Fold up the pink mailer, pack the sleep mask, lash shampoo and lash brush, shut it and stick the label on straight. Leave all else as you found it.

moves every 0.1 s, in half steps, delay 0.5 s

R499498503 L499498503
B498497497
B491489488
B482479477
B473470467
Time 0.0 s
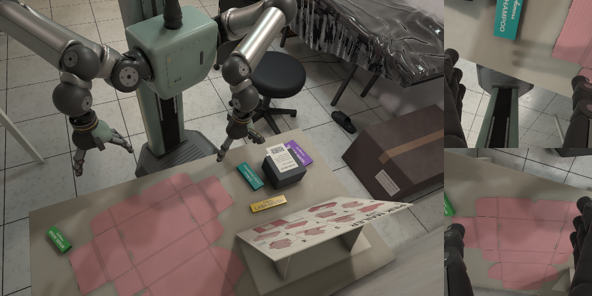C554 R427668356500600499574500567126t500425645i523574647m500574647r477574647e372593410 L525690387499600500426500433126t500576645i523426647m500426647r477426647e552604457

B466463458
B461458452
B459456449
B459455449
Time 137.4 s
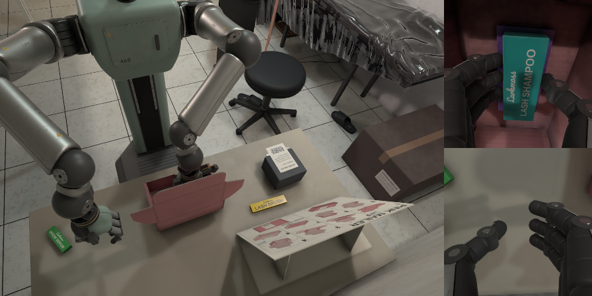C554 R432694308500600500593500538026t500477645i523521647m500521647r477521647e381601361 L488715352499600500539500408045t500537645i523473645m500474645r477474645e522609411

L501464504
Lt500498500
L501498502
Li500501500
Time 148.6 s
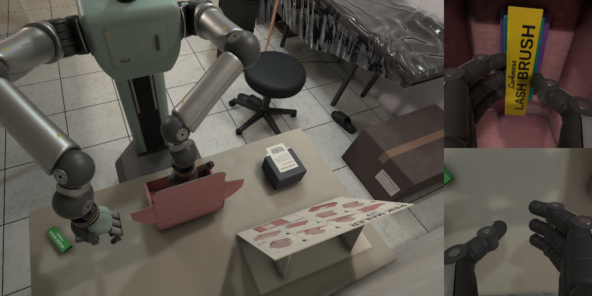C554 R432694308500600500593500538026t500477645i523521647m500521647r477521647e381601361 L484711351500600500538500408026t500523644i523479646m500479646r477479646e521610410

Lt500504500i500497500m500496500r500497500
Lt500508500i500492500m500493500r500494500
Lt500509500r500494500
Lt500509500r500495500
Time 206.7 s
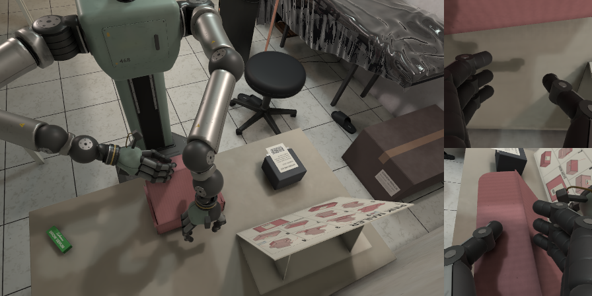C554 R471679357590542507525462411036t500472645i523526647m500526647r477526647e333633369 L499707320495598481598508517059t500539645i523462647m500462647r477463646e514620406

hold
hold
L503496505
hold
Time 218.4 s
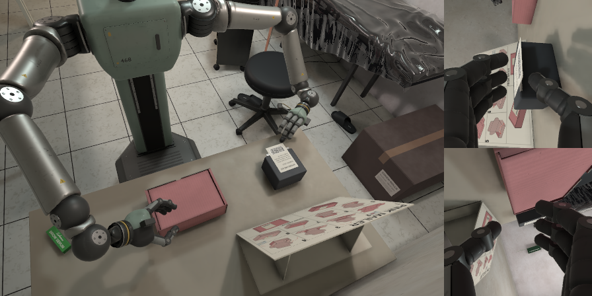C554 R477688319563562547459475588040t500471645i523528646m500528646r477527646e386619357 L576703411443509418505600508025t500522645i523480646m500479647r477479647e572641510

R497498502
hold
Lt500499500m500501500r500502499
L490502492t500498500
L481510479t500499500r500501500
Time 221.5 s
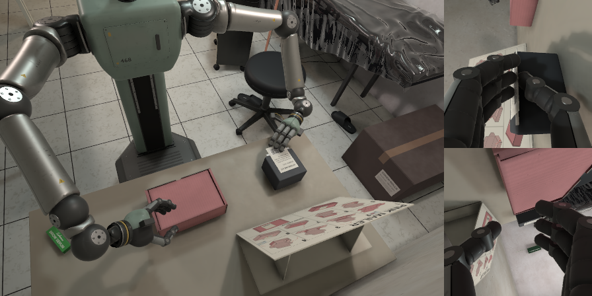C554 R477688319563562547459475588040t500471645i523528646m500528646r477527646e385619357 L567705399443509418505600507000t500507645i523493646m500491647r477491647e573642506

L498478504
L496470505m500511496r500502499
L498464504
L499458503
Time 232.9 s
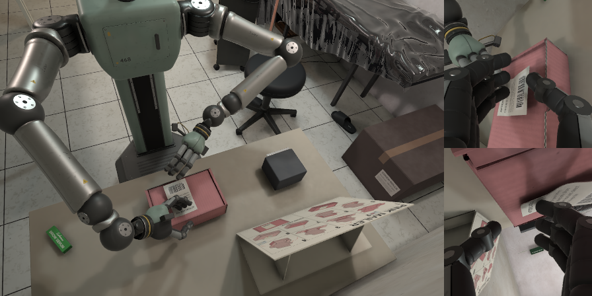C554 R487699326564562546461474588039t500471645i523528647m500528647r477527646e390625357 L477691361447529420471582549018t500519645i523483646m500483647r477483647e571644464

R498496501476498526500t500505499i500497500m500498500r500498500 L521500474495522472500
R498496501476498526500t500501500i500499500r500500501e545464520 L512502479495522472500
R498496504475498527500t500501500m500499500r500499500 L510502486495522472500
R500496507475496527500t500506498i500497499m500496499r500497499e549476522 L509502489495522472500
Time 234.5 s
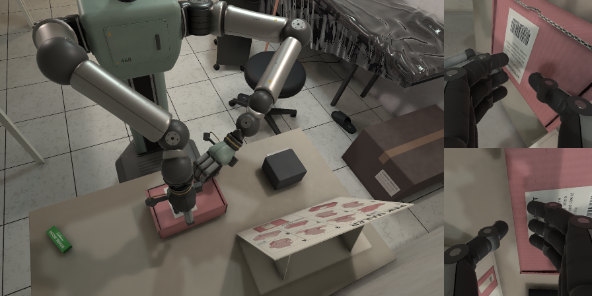C554 R488696328505599491460510591024t500479645i523519646m500520646r477520647e421598374 L497693354440560448553579531024t500522645i523480646m500480647r477480647e570623458

hold
hold
L496498501
hold
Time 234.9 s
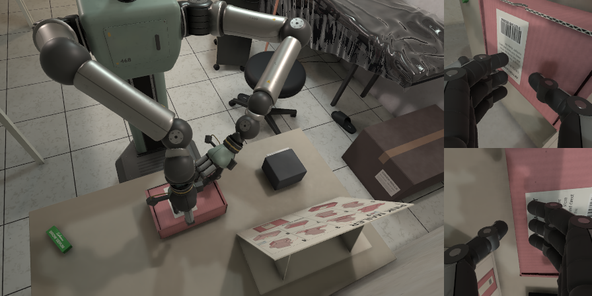C554 R487696328504599491460510591024t500479645i523520646m500520646r477520647e422598374 L497694353441563450559576527024t500522645i523480646m500480647r477480647e569622456

hold
hold
R502510496e512524497 L497510502
R506522491e517540493 L497520502
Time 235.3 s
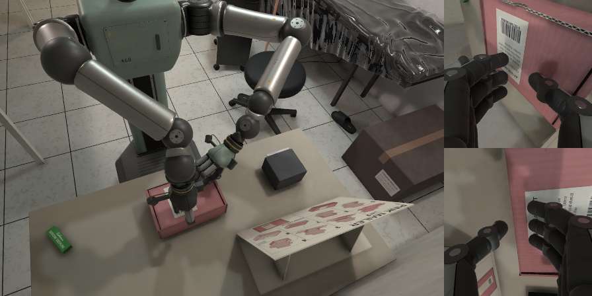C554 R487696328504599491460510591024t500479645i523520646m500520646r477520647e422598374 L497694353441563450559576527024t500522645i523480646m500480647r477480647e569622456

R503526493e513540491 L498524501
R499520498e507528493 L498522501
R496510501e507518495 L497514502499500498500
R496510501
Ri500501501r500502501 Lt500505502
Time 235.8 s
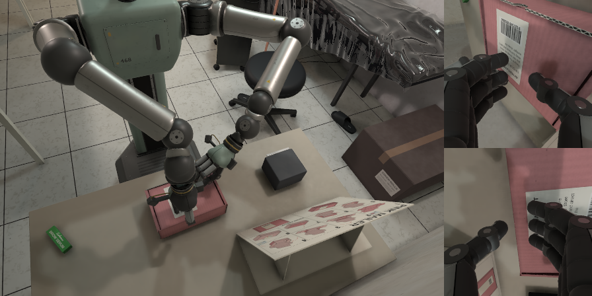C554 R488698327504599491460510591024t500479645i523520646m500520646r477520647e423602373 L497696353441563450559576527024t500522645i523480646m500480647r477480647e569623455

Rm500501501
Ri500502501r500503501 Lt500507502
L496512501
L496518501t500508502
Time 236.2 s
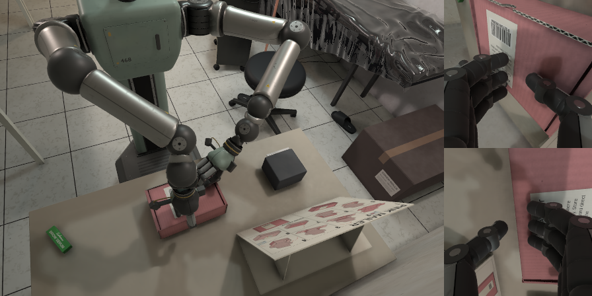C554 R489700327504599491460510591023t500479645i523519646m500520646r477518646e423605372 L497699353441563449560576526020t500518644i523480646m500480647r477480647e568624455

Rm500501502r500504501 Lt500509503
L496518501t500511503
hold
Ri500503501r500504501 Lt500513504
R497510502r500505501 Lt500514504
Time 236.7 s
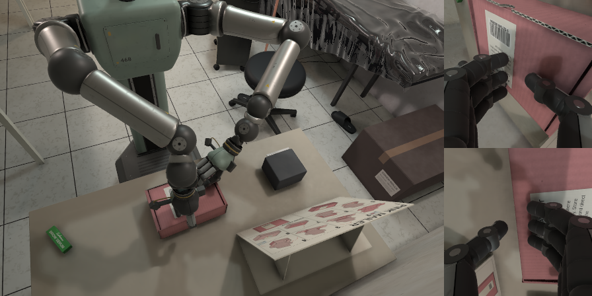C554 R489700327504599491460510591023t500479645i523519646m500520646r477518646e423605372 L497699353442564449560576526019t500517643i523480646m500480647r477480647e568624454

R490512514 Lt500515504
R483512529i500503501e474504484 Lt500516504
R480510538m500505502r500505502 Lt500517504
R481510540i500504502m500507502 Lt500518504
R483510538r500506502 Lt500519504
R481510540i500505502m500508502 Lt500520504
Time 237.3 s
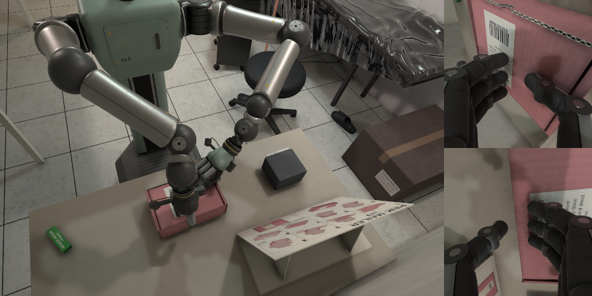C554 R488700327505599491461510591022t500479645i523519646m500518646r477519646e422604372 L497699353442564450560575527019t500517643i523480646m500480647r477480647e568624454

R480510538m500508502r500506502
R480510538m500508502r500506502 Lt500521505
R480510538m500508502 Lt500522505
R480510538i500505502
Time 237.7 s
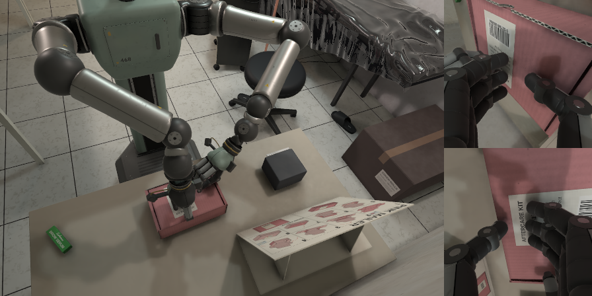C554 R485700334505599490461511591020t500478645i523519646m500517646r477519646e416603369 L497699353442564450560575527019t500517643i523480646m500480647r477480647e568624454

R480510538i500505502 Lt500523505
R483510536
R488510525i500506501 Lt500524504
Lt500524504
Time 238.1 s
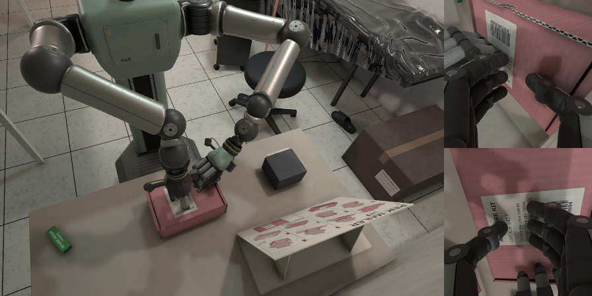C554 R482700341505599490461511591023t500478645i523519647m500519647r477520646e411601367 L497699353442564450560576526020t500518644i523480646m500480647r477480647e568624454

Lt500525504
hold
R496504501i500504501 L497518499
R496484501 L497496499e498492497
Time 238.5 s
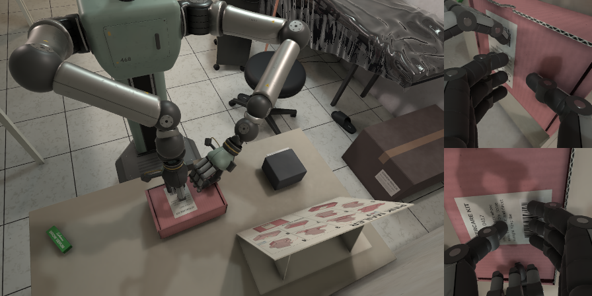C554 R479701349505599490461511591024t500478645i523519647m500521647r477521647e408599367 L497698353442564449560576526021t500519644i523480646m500480647r477480647e568624454

R493460500t500498500i500505500m500507500r500506501 L501472502t500526504i500498500m500498500r500498500
R475442493t500494500r500504499 L520454515t500526501i500495500m500495500r500495500
R453442488t500491500i500505499m500504499r500505499 L543446531t500523498i500492500m500492500r500492500
R433454480t500489500i500507499m500506499r500507499 L561452543t500505498i500490500m500490500r500490500
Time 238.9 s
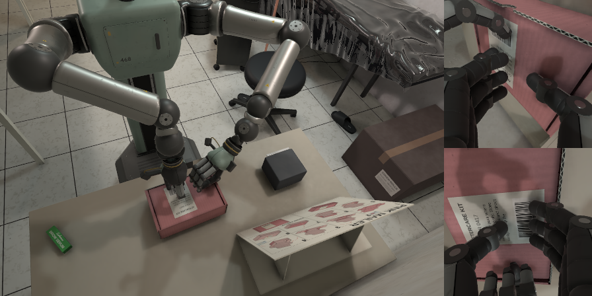C554 R479700349505599491460510591025t500478645i523522647m500521647r477521647e408599367 L497698353441563450560576526022t500520644i523480646m500480647r477480647e568624454

R420468472t500488500i500509499m500508499r500509499e433478498 L573468547t500494498i500488500m500489500r500489500e518490568
R414480467t500489500i500509500m500509500r500509500e431484499 L579480548t500492499i500489500m500489500r500489500e514494566
R412486468m500506500r500506500e430492497 L574486544t500494499
R410490467e428496498 L546494529
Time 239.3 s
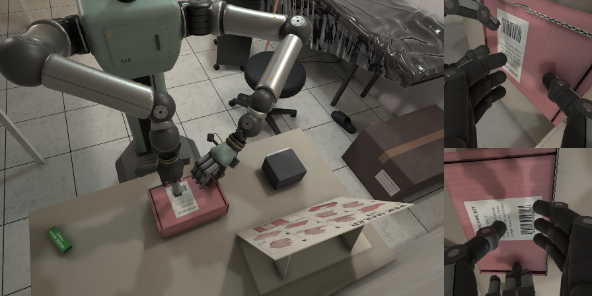C554 R474690347504599491460510591036t500474645i523527647m500528647r477527647e401593368 L502690356441564450559576527052t500546647i523476646m500476647r477476647e570620461

R410492467e432498500 L512498511
R411496466
R414498467
R446500481
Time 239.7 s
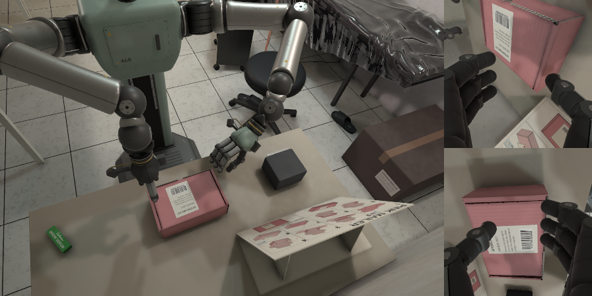C554 R454685339505599490460511591058t500462645i523537647m500537647r477537647e385589367 L520685367441563449559576527060t500541645i523463646m500463647r477463647e574619477

hold
hold
hold
R498498501
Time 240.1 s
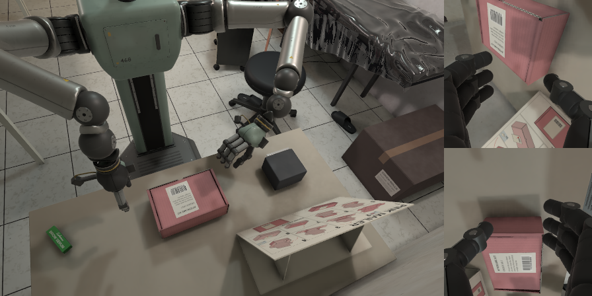C554 R437684332505599490460511591059t500460645i523538647m500538647r477538647e368589368 L521685367441564450560576527060t500540645i523462646m500462647r477462647e574619479

hold
hold
L498498501
hold
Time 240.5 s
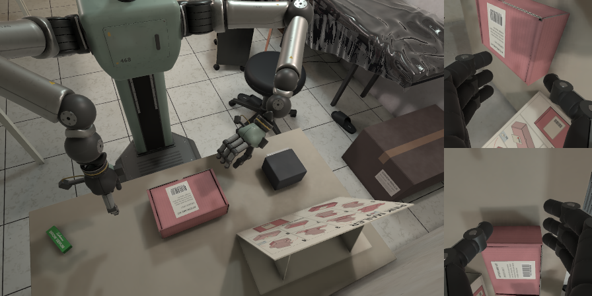C554 R435684331504599490460511591059t500460645i523538647m500538647r477538647e367589368 L521685368441564450559576527060t500540645i523462646m500462647r477462647e574619479

hold
hold
hold
hold
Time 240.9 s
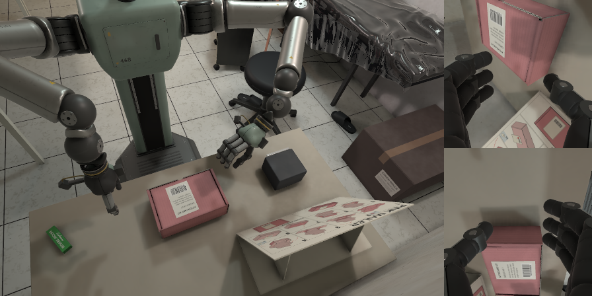C554 R435684331504599490460511591059t500460645i523538647m500538647r477538647e367589368 L521685367441564450560576527060t500540645i523462646m500462647r477462647e574619479

hold
hold
hold
hold
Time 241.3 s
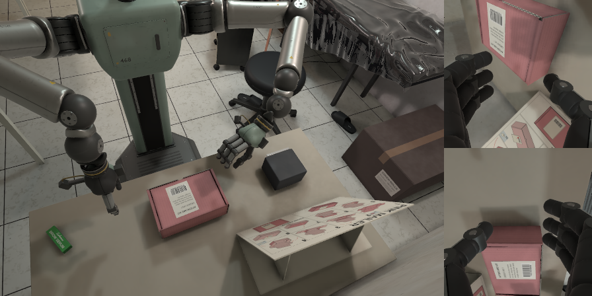C554 R435684331504599490460511591059t500460645i523538647m500538647r477538647e367589368 L521685367441564450560576527060t500540645i523462646m500462647r477462647e574619479

hold
hold
hold
hold
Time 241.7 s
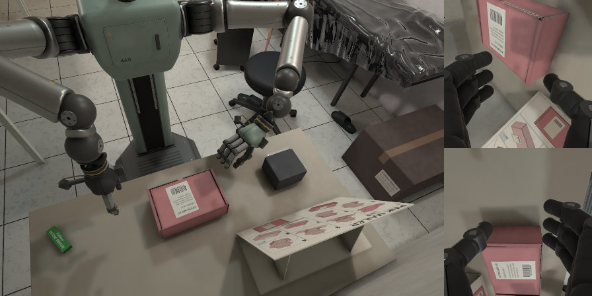C554 R435684331504599490460511591059t500460645i523538647m500538647r477538647e367589368 L521685367441564450560576527060t500540645i523462646m500462647r477462647e574619479

done
